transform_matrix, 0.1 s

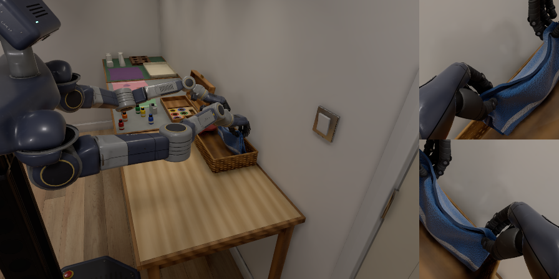R 743 136 915, 31 12 -94, 88 35 33, 4, tips 16 42 123, 21 61 126, 4 59 125, -13 54 122, -27 55 110. L 746 317 914, 31 -13 -94, -87 36 -33, 4, tips 17 -41 123, 21 -61 126, 4 -60 126, -13 -55 122, -28 -55 109. Base. Camera 212 -812 1507, 33 80 -50, 93 -36 4
right matrix: -0.366 0.879 0.307 0.743 0.931 0.346 0.119 0.136 -0.002 0.329 -0.944 0.915; gripper: 0.004; thumb: 0.016 0.042 0.123; index: 0.021 0.061 0.126; middle: 0.004 0.059 0.125; ring: -0.013 0.054 0.122; little: -0.027 0.055 0.110
left matrix: -0.384 -0.870 0.307 0.746 -0.923 0.362 -0.131 0.317 0.003 -0.334 -0.943 0.914; gripper: 0.004; thumb: 0.017 -0.041 0.123; index: 0.021 -0.061 0.126; middle: 0.004 -0.060 0.126; ring: -0.013 -0.055 0.122; little: -0.028 -0.055 0.109
base: 0.000 0.000 0.000

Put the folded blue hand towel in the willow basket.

right matrix: -0.366 0.890 0.274 0.726 0.931 0.349 0.109 0.135 0.002 0.295 -0.956 0.884; gripper: 0.000; thumb: 0.017 0.055 0.117; index: 0.020 0.048 0.122; middle: 0.004 0.054 0.123
left matrix: -0.385 -0.881 0.276 0.728 -0.923 0.367 -0.114 0.318 0.000 -0.299 -0.954 0.885; gripper: 0.000; thumb: 0.017 -0.054 0.117; index: 0.021 -0.049 0.121; middle: 0.004 -0.055 0.123; ring: -0.013 -0.055 0.121
